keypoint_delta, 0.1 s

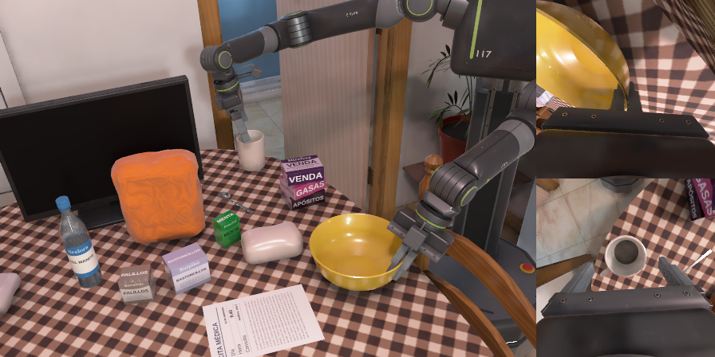R -107 635 1240, 26 97 2, 9 0 -100, 110. L 205 709 724, -47 87 -14, 73 29 -62, 4. Camera 761, -4 55 84, 100 6 0

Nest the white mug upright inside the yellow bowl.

R504513500 L500500500497499503504502497
